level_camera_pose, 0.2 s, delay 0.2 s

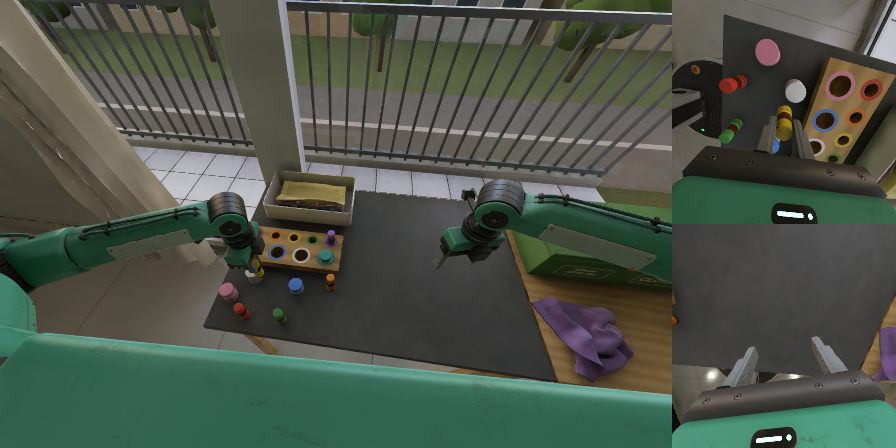R 295 541 303, 0 100 0, 99 0 15, 80. L -222 596 324, 0 100 -1, 8 1 100, 22. Base. Head 5 52. Camera 721, 0 79 61, 100 0 0
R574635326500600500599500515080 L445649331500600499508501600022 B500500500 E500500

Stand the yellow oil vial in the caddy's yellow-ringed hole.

L452649345500600499508501600013
